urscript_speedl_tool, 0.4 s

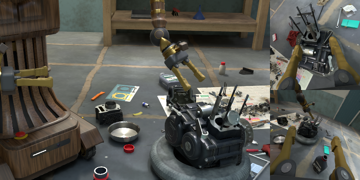R -254 334 893, 93 7 36, 36 -5 -93, 100. L 218 424 1101, 59 67 -46, -68 10 -73, 77. Camera 791, 1 39 92, 100 -2 0

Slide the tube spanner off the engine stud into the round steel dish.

speedl(in_tool([0.000, 0.000, 0.000, 0.00, 0.00, 0.00]), a=5) # right
rq_move(0) # right
speedl(in_tool([0.023, -0.007, 0.068, 0.07, 0.22, -0.08]), a=5) # left
rq_move(87) # left
